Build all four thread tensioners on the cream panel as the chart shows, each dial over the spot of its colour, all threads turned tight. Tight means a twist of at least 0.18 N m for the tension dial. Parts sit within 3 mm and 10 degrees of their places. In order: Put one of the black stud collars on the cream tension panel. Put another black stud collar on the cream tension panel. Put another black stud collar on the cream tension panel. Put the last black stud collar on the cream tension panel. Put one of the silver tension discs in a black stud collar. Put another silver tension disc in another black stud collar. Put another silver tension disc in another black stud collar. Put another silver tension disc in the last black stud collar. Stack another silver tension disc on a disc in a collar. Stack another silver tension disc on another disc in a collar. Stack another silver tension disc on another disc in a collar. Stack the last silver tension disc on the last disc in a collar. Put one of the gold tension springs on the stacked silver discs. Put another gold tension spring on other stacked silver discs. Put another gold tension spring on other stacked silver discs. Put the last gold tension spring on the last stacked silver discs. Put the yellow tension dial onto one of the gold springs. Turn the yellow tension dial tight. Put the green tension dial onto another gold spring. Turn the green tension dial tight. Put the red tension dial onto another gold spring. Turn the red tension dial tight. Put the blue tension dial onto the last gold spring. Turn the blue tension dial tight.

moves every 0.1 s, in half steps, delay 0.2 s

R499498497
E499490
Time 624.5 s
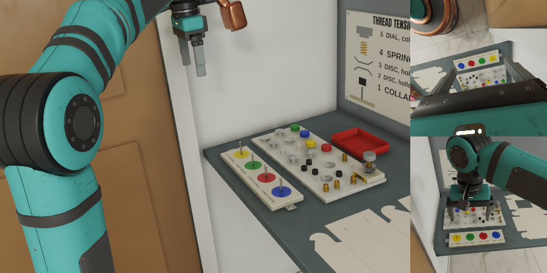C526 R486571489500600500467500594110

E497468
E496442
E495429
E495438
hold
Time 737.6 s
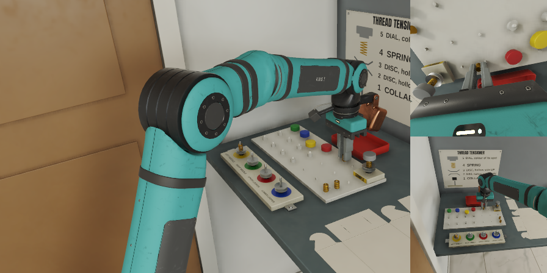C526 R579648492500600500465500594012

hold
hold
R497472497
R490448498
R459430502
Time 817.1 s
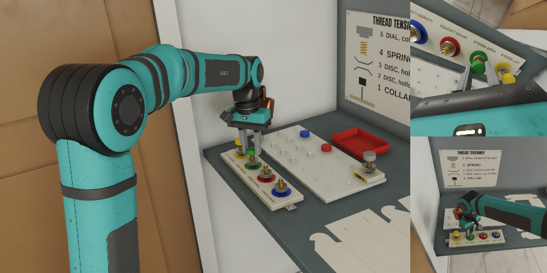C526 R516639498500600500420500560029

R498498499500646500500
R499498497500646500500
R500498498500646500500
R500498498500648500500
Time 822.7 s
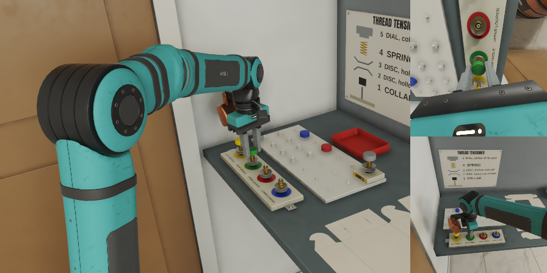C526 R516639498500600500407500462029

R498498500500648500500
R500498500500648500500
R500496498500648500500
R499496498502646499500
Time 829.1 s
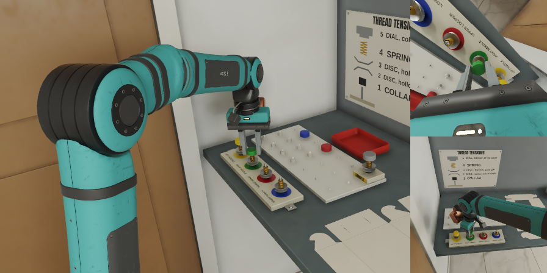C526 R516639498500600500407500536029

R499498498501650502500
R498498499502650501500
R498498499502650501500
R501498498500650500500
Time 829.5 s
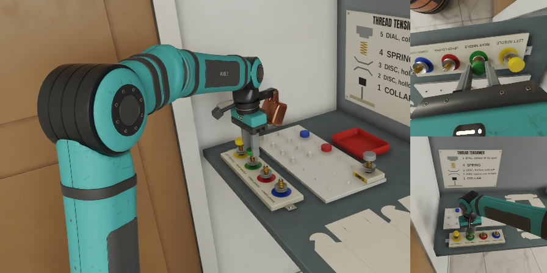C526 R516639498500600500463500593029

R500498498500650500500
R500498498502650500500
R499498498502646499500
R499498498502632499500
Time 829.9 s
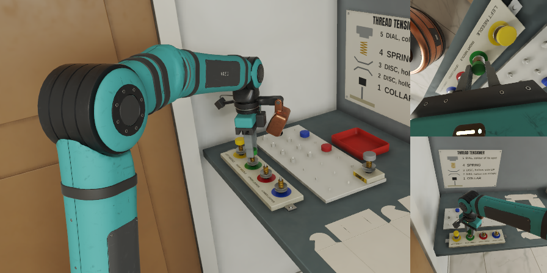C526 R516639498500600500552500586029

R499498499501614499500
R500498497501588498500
R499498497501566498500
R501498498501540498500
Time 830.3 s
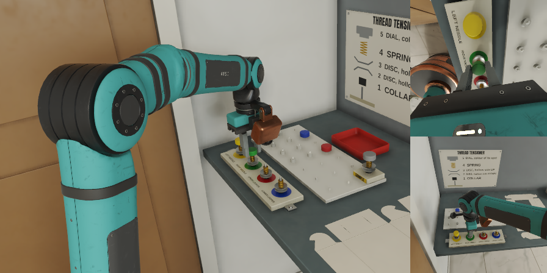C526 R516639498500600500591500540029

R501498498501522498500
hold
hold
hold
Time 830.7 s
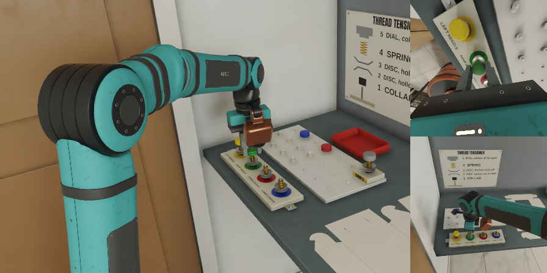C526 R516639498500600500598500518029

hold
R500498498500524498500
R500498498500550498500
R500498498500570498500
R500498498500572498500
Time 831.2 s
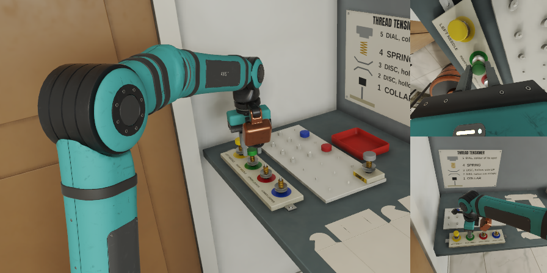C526 R516639498500600500599500512029

R500498498500556500500
hold
hold
hold
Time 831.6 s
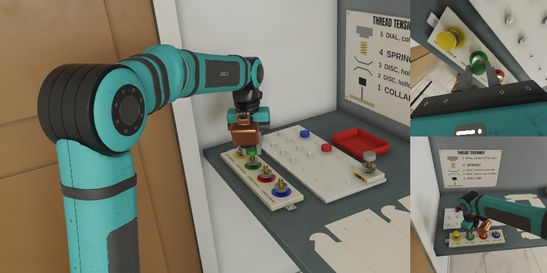C526 R516639498500600500598500478029

hold
hold
R499496498500502500510
R499496498500502500509
hold
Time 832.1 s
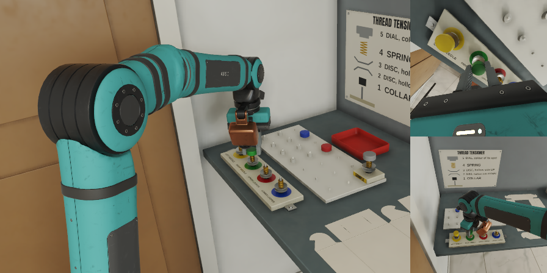C526 R516639498500600500597500475029

hold
R498484499
R499460498502498499500
R517440502502480499500
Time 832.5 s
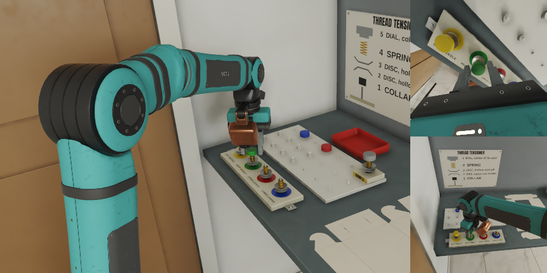C526 R516639498500600500596500474038

R550434507502446499500
R581452513500412500500
R607484518500388498500
R617510521500376498500
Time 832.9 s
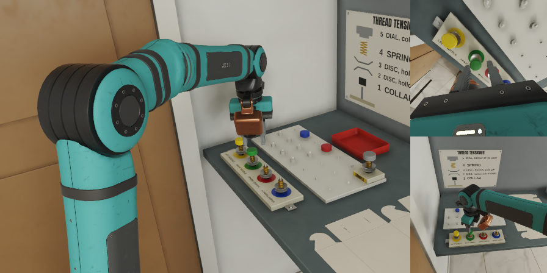C526 R522630499500600500600500496038

R622524522500370498500
R623528522501368498500
R624528520501368498500
R624528521501368498500
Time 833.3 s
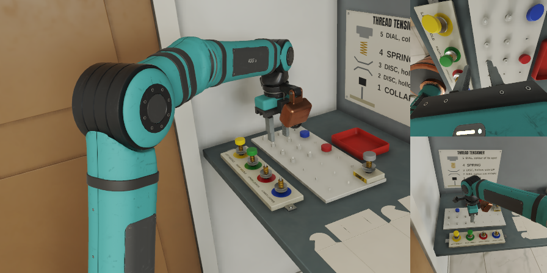C526 R541633503500600500580500560038

R625530521501366499500
R624532521502368499500
R602532518501390497500
R574532512500420498500
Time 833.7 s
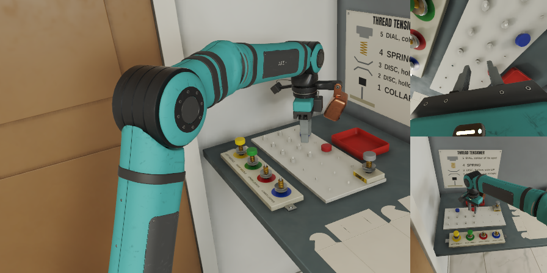C526 R561638507499600500519500598038

R540526505500454498500
R520518502
R506510499
hold
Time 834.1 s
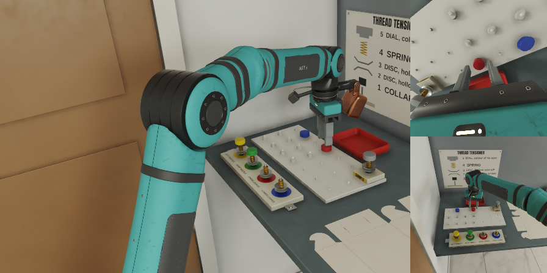C526 R570642508500600500485500599038

hold
hold
hold
R498510498
R498522498
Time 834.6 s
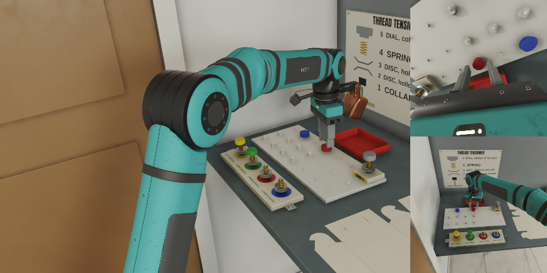C526 R571644509500600500483500599038

R498528498
R500522500
R500512498
hold
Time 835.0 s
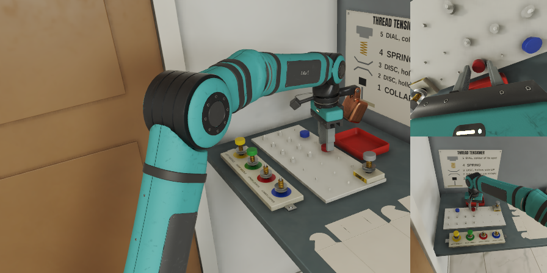C526 R571648509500600500483500599038

R498500498
R498498498500500500484
hold
hold
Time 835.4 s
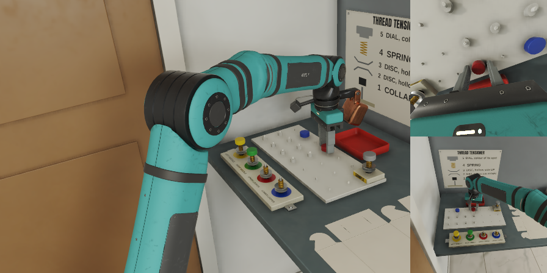C526 R571648509500600500483500599029

hold
R498496498500500500492
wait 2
R498474498502498500500
R493450495502492500500
R469432480500462500500
R440432463500430500500
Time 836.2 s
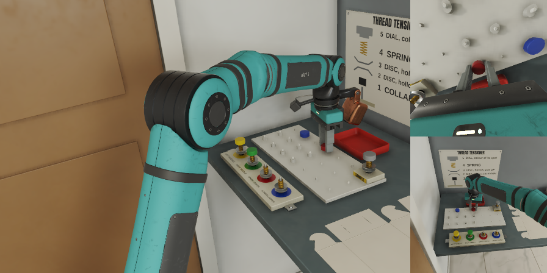C526 R571647509500600500483500598029

R412444445500396500500
R395460435500378500500
R390472430500368500500
R386480429500362500500
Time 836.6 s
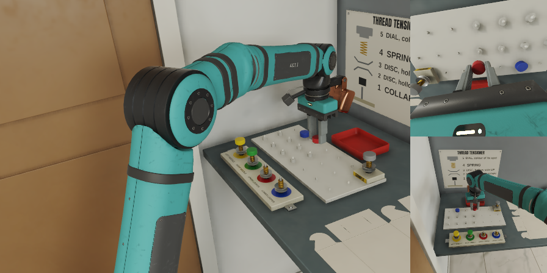C526 R562638503500600500447500585029

R383480428500360500500
R385480427500360500500
R384480430500362500500
R389484431500366502500
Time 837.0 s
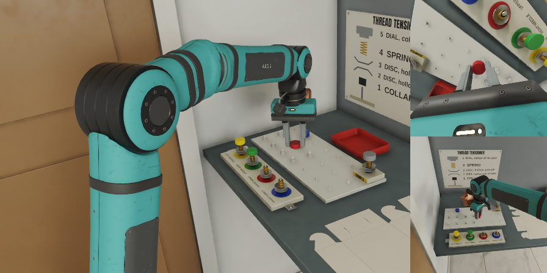C526 R544635492501600500403501526029

R408494442500388502500
R430508454500414502500
R457520472499448502500
R478526486
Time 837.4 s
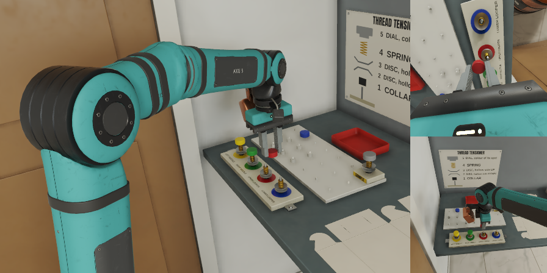C526 R527633482501600501410501457029

R492524495
R497518498
hold
hold
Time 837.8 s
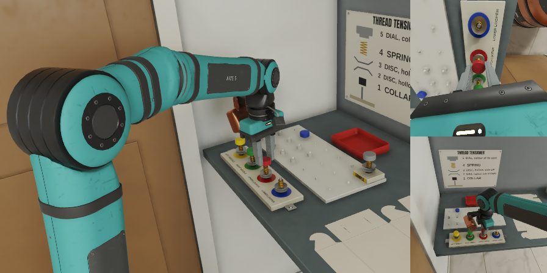C526 R523637480500600500418500443029

hold
R498496499
R498486499
R498484499
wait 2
R498482499
hold
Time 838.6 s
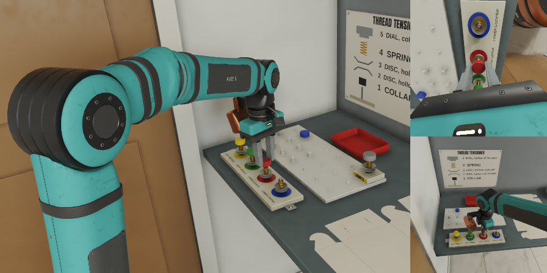C526 R523637480500600500418500443029

hold
hold
R499498497
hold
hold
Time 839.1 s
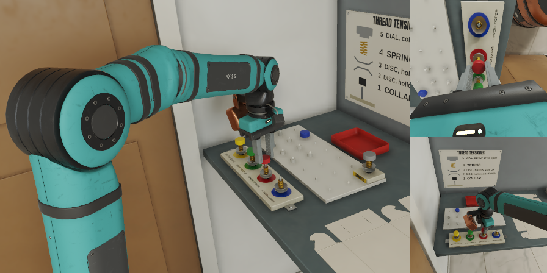C526 R523635480500600500418500443029

R499498497
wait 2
R499504497
R498508499
R498510499
R498508499
hold
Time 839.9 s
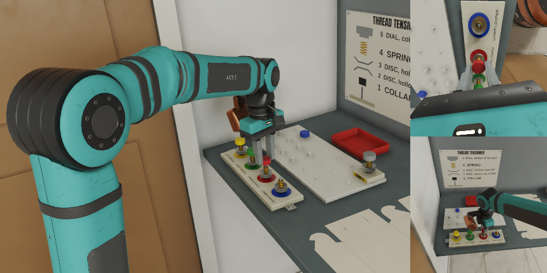C526 R523636480500600500418500443029

hold
R498500499500526500500
R498500499500554500500
R498500499500592500500
R499500497500618500500
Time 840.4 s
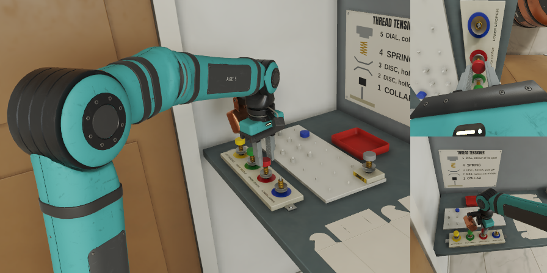C526 R523637480500600500415500448029

R501500498500638500500
R500500498500646500500
R500500498500650500500
R500500498500650500500
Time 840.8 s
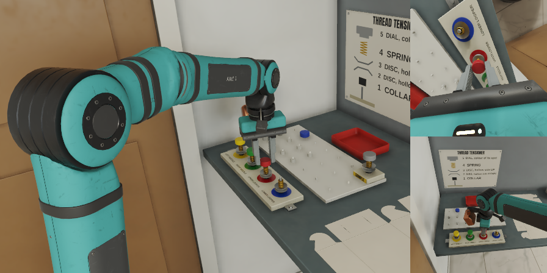C526 R523637480500600500400500508029

R499500498500650500500
R501500497500650500500
R500500497500650500500
R499500497500650500500
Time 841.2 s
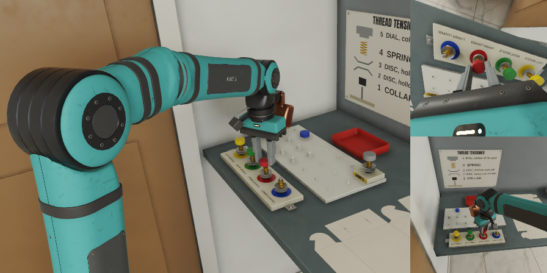C526 R523637480500600500437500578029

R499500497500650500500
R500500498500650500500
R500500498500650500500
R500500498500650500500
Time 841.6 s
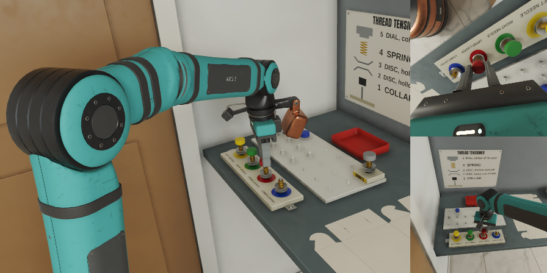C526 R523637480500600501503499600029

R499500498500650500500
R499500498500650500500
R500500497500650500500
R499500497502646501500
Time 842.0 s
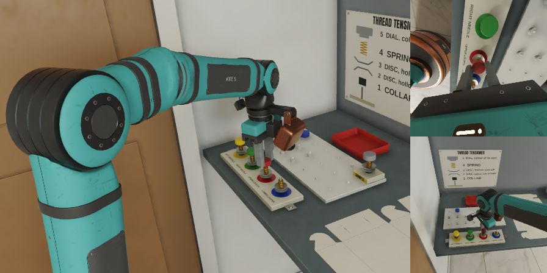C526 R523637480500600500575499566029

R499500497501628503500
R498500498500602502500
R498500498500564502500
R500500498500534500500
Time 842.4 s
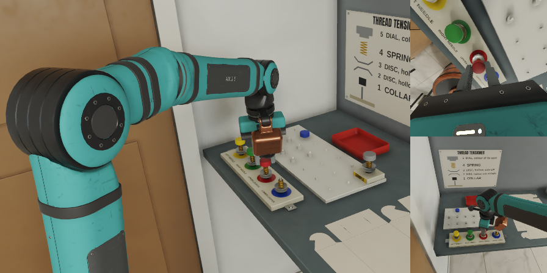C526 R523637480500600500599500486029

hold
hold
hold
hold
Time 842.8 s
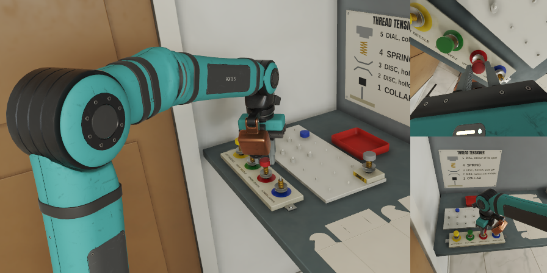C526 R523637480500600500594500466029

R499500498500474500510
R499500498500444500509
R499502498500406500500
R500500498500378500500
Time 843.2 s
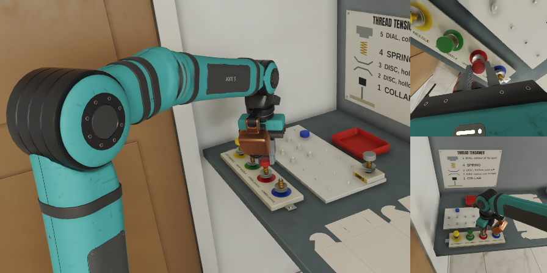C526 R523637480500600500597500476039

R498498498500362500500
R498498498500356500500
R499498498500354500500
R499498497500352500500
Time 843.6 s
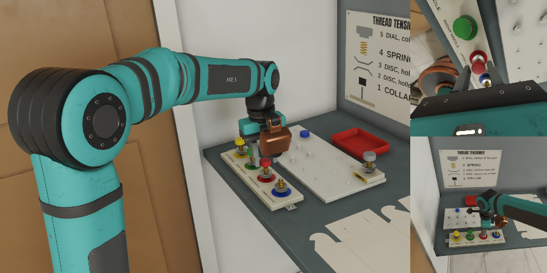C526 R523638480500600500590500543038

R500498497500352500500
R499498498500352500500
R499498498502354499500
R499498498502354499500
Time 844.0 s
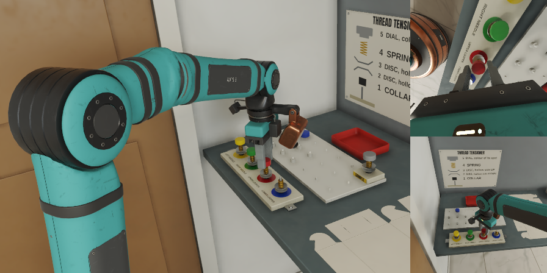C526 R523638480500600500540500592038

R500498498502354500500
R498498498500352500500
R499498498500352500500
R499498497500352500500
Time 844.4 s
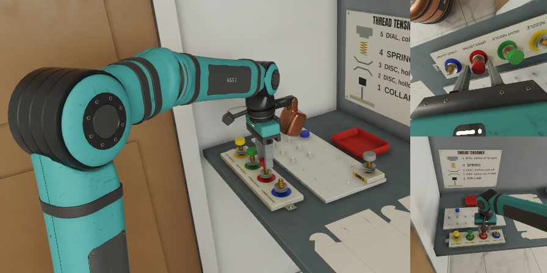C526 R523638480500600500462500592038

R500498497500352500500
R499498498500352500500
R499498498500354500500
R498498499500354500500
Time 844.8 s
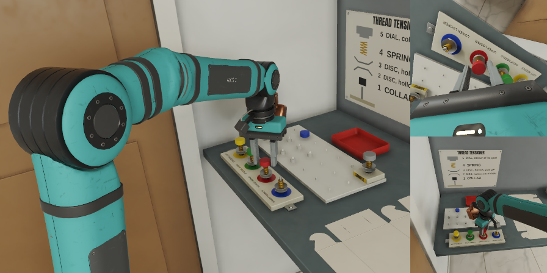C526 R523638480500600500403500526038

R500498496500354500500
R498498498500352500500
R499498497500352500500
R499498497500352500500
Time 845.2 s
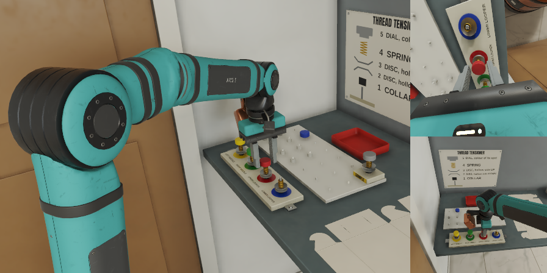C526 R523638480500600500414500449038

R500498497500352500500
R499498498500354500500
R499498498500354500500
R498498498500354500500
